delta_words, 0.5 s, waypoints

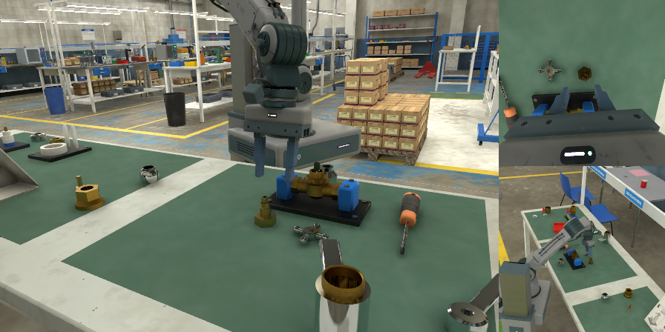R 38 228 633, -8 99 -9, -89 -3 46, 49. Base. Camera 325, -1 32 95, 100 4 0

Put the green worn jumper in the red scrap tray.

R right 82 up 41 away 56 tipnear 25 cw 11 tipleft 18 B500500500
